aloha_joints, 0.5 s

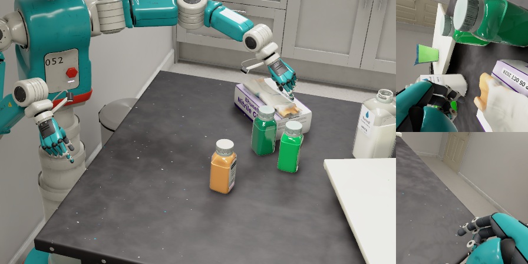R joints 29 22 -20 128 20 -93 64, 377 -82 102, 17 47 -86, 94 -34 0, 24, tips 10 7 82, 10 54 83, 4 29 49, -6 27 43, -14 26 39. L joints 115 75 -123 55 96 -36 -29, 383 507 118, 2 44 -90, -100 3 0, 26, tips 10 -6 82, 10 -56 83, 4 -29 49, -6 -27 44, -14 -26 39. Torso joints 296. Camera 1472 -399 888, -72 43 -54, 49 87 3
[2.002, 1.310, -2.146, 0.962, 1.673, -0.631, -0.506, 0.41, 0.010, -0.006, 0.082, 0.010, -0.056, 0.083, 0.004, -0.029, 0.049, -0.006, -0.027, 0.044, -0.014, -0.026, 0.039, 0.511, 0.381, -0.343, 2.226, 0.347, -1.625, 1.117, 0.38, 0.010, 0.007, 0.082, 0.010, 0.054, 0.083, 0.004, 0.029, 0.049, -0.006, 0.027, 0.043, -0.014, 0.026, 0.039, 0.296]

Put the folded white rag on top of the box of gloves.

[2.357, 1.667, -2.004, 1.574, 1.145, -1.123, -0.151, 0.41, 0.010, -0.006, 0.082, 0.009, -0.056, 0.083, 0.004, -0.029, 0.049, -0.006, -0.027, 0.043, -0.014, -0.026, 0.039, 0.512, 0.381, -0.343, 2.224, 0.347, -1.625, 1.117, 0.39, 0.010, 0.007, 0.082, 0.010, 0.054, 0.083, 0.004, 0.029, 0.050, -0.006, 0.027, 0.043, -0.014, 0.026, 0.040, 0.296]
